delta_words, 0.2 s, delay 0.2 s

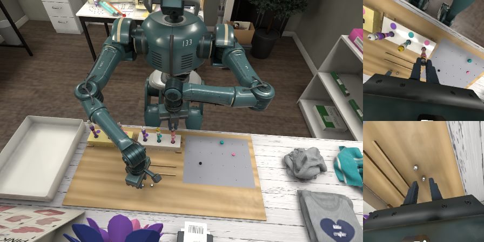R -134 793 333, 0 100 0, -31 0 -95, 28. L -13 681 528, -1 100 0, 99 1 16, 13. Base. Camera 1647, 3 77 64, 100 -3 0

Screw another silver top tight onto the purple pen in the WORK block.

R right 0 L right 1 down 3 tipnear 1 cw 56 close 5 B500500500
